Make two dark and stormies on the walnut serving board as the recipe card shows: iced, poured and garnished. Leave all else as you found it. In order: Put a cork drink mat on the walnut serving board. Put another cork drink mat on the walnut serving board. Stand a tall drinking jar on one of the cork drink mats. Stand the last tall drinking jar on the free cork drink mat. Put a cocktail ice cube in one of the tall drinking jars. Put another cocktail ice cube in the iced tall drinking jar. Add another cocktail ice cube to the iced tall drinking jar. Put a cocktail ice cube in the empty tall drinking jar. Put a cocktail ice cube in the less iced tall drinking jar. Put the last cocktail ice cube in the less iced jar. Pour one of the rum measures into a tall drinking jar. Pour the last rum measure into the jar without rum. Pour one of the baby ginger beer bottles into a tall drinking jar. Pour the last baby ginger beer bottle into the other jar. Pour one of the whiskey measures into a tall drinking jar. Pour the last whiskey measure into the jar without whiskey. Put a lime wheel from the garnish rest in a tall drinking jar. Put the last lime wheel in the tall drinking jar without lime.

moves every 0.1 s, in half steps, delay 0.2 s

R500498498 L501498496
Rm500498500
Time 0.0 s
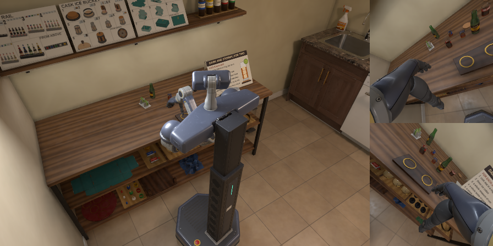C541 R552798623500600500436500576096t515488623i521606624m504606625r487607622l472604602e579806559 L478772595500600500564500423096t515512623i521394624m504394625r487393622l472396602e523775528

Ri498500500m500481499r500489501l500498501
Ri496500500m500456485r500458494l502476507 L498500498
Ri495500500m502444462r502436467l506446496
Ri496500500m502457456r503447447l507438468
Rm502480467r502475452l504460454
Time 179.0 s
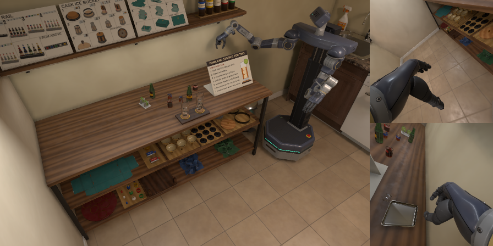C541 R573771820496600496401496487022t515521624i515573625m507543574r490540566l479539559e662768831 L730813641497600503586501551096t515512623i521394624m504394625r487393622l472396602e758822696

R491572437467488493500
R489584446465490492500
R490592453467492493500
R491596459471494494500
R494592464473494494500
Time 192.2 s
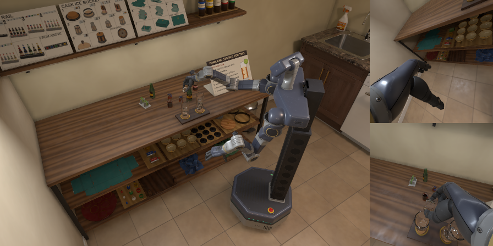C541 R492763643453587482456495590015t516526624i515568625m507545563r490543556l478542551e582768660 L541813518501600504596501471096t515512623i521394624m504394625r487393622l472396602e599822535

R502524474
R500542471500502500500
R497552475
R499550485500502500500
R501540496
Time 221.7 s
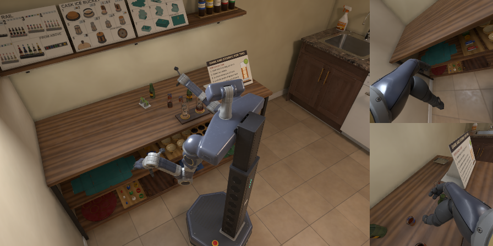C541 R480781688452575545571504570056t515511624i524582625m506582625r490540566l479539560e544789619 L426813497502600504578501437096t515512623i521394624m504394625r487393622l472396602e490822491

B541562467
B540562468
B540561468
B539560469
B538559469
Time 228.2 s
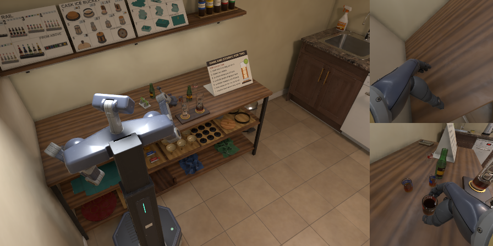C541 R459818671475587543587500550056t515511624i524582625m506582625r490540566l479539560e470807566 L297813525503600502545501411096t515512623i521394624m504394625r487393622l472396602e350822494

Rt500505500i499495500m500495500
Ri500495500m500495500
Rt500504500i500495500m500495500
Rt500504500i500495500m500495500
Rt500504500i500495500m500495500
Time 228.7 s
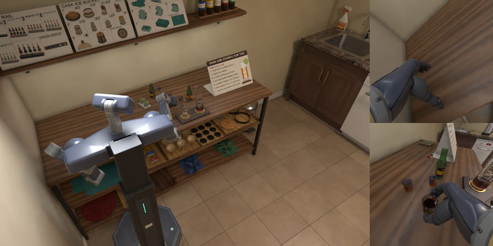C541 R459818671475587544587500550047t515516625i524578625m506577625r490540566l479539560e470807566 L297813525503600502545501411096t515512623i521394624m504394625r487393622l472396602e350822494

Rt500504500i500495500m500495500
Rt500504500i500495500m500495500
Rt500501500i500499500m500499500
Rt501509498i499496499m500496498r500500499l500500499
Rt501518496i499493498m500493497r500500497l500500497
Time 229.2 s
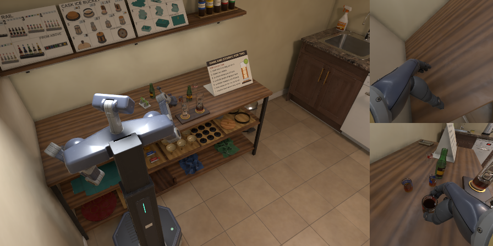C541 R459818671475587544587500550037t515519625i524572626m506571626r490540566l479539560e470807566 L297813525503600502545501411096t515512623i521394624m504394625r487393622l472396602e350822494

Rt502524494i499489497m500489496
Rr500500497
Rt502523494i499488497m500488496r500500497l501501498
Rl501501498
Rr500500497l501501498
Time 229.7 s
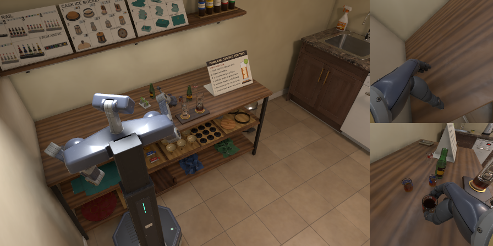C541 R459818671475587543587500550035t515521624i524571625m506571625r490540563l479539557e470807566 L297813525503600502545501411096t515512623i521394624m504394625r487393622l472396602e350822494

Rm499489497r500500497l500500498
R500494498
R500482498r500501497l500500498
R501464496
R503444497500496500500
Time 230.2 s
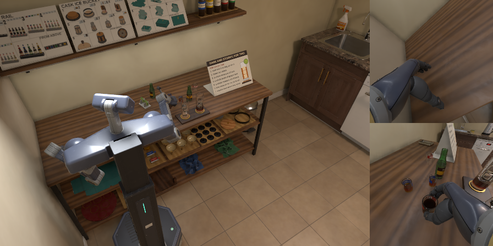C541 R459817671475587543587500550034t515521624i524571625m506570625r490540559l479540554e470807566 L297813525503600502545501411096t515512623i521394624m504394625r487393622l472396602e350822494

R511430494500488500500r500501499l500501498
R533418491500480500500
R554416485500472500500e547468508
R568420480500466500500t502524494i498488497m500488496r499501499
R575426475500464500500
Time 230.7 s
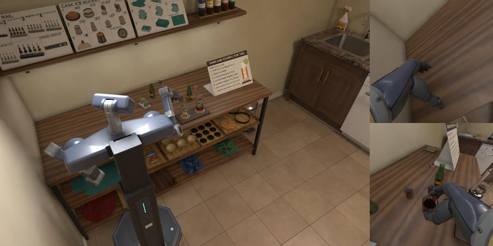C541 R464800670471587540581500559034t515521624i524571625m506570625r490542557l478541551e473802570 L297813525503600502545501411096t515512623i521394624m504394625r487393622l472396602e350822494

R576430470500464500500
R577432466500466500500
R576434459500468500500
R578438454500470500500
R579446450502474500500e549462484
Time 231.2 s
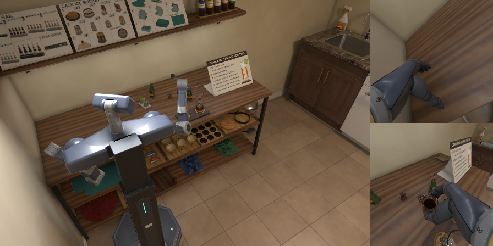C541 R484781662460587529558500582034t515521624i523571625m506570625r490542556l478541551e488793569 L298813525503600502545501411096t515512623i521394624m504394625r487393622l472396602e350822494

R578456443500478500500e546466477
R579474438500480500500e540476474
R578492435500482500500e534488468
R566512441500484500500
R550524448500486500500
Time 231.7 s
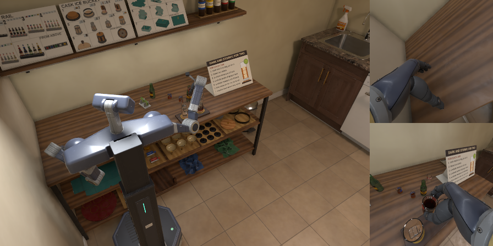C541 R505771647454587519538500593034t515521624i523571625m506570625r490542556l478541551e500784564 L298813524503600502545501411096t515512623i521394624m504394625r487393622l472396602e350822494

R523530462500488502500
R499524475500490500500
R493510486
R495502493500498500500
hold
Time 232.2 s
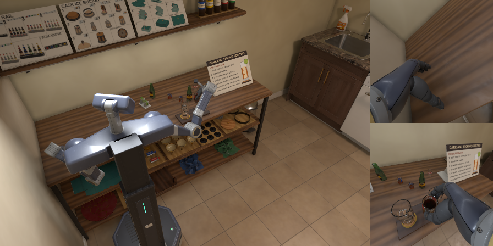C541 R513777636452587514527500596034t515521624i523571625m506570625r490542556l478541551e503787558 L298813525503600502545501411096t515512623i521394624m504394625r487393622l472396602e350822494

R500498498
hold
hold
hold
hold
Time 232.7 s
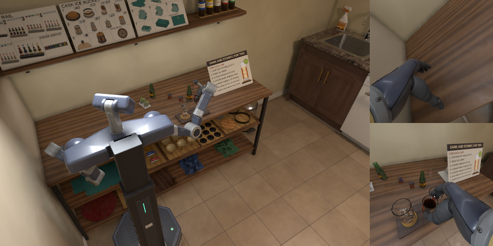C541 R513777636452587513526500596034t515521624i523571625m506570625r490542556l478541551e503787557 L298813525503600502545501411096t515512623i521394624m504394625r487393622l472396602e350822494

R498496498500500498500
R493496496499500494500
R486496497501500488500
R480494498500500482500
R474492498499500475500
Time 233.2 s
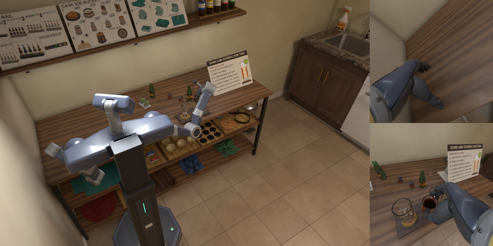C541 R513777636455588513527499596034t515521624i523571625m506570625r490542556l478541551e503787557 L298813525503600502545501411096t515512623i521394624m504394625r487393622l472396602e350822494

R470492497501500469500
R470494497501500466500
R470494497500500463500
R470494497500498463500
R472494498499498465500e502498498
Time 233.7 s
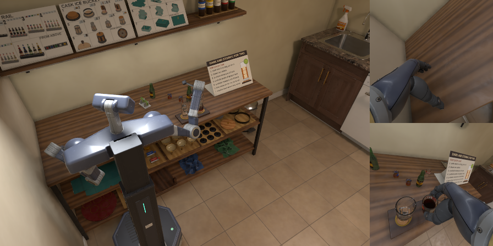C541 R506776637480597514526492596034t515521624i523571625m506570625r490542556l478541551e502789557 L297813525503600502545501411096t515512623i521394624m504394625r487393622l472396602e350822494

R474494498499500465500
R478494497499500465500
R480496496499500465500
R484496497501500467500
R486498497501500469500
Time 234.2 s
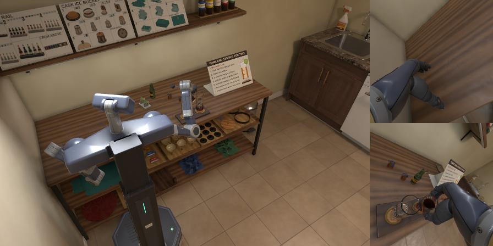C541 R501776637513598513521485597034t515521624i523571625m506570625r490542556l478541551e502789558 L298813525503600502545501411096t515512623i521394624m504394625r487393622l472396602e350822494

R490498498500500473500
R492498498499500475500
R495498497501500478500
R493500496501500478500
R495500497499500477500
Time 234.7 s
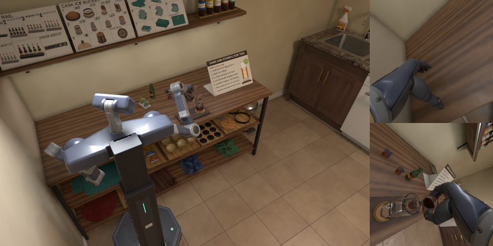C541 R499776637539591513516480597034t515521624i523571625m506570625r490542556l478541551e501789558 L298813525503600502545501411096t515512623i521394624m504394625r487393622l472396602e350822494

R493500496499500477500e507494497
R493500496501500478500
R495498497501500478500
R495500497501500478500
R495500497499500477500
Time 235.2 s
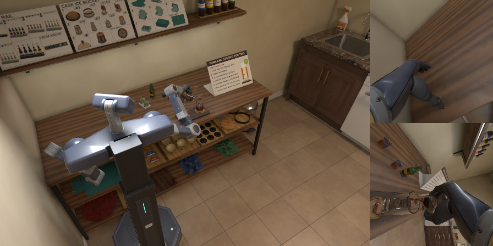C541 R498776637558581513512477597034t515521624i523571625m506570625r490542556l478541551e502789557 L298813525503600502545501411096t515512623i521394624m504394625r487393622l472396602e350822494

R495500497499500477500
R495500497501500476500
R495500497501500478500
R497500497501500478500
R494498499499500477500
